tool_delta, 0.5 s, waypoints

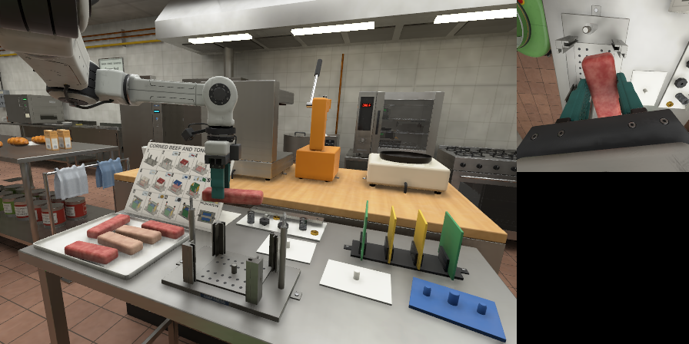R -86 189 621, 0 100 0, 14 0 99, 42. Base. Camera 400, 1 22 98, 100 -3 0

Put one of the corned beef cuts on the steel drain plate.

R476503616500500530490
